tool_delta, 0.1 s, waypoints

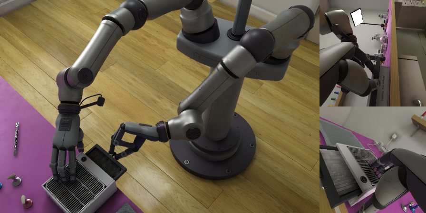R -258 813 449, -2 95 -32, -6 -32 -94, 106, tips 17 -12 136, 28 113 138, 6 114 138, -18 116 134. L -141 817 484, -65 53 -54, 76 44 -49, 0, tips 18 -40 136, 24 -63 137, 6 -31 80, -11 -28 70. Camera 865, 0 77 63, 100 0 0

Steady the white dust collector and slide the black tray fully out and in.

R502494506503500500489t500500500i500498500m500495501r500500500 L513506477500501500500t501485495i499515494m500500499r500500500
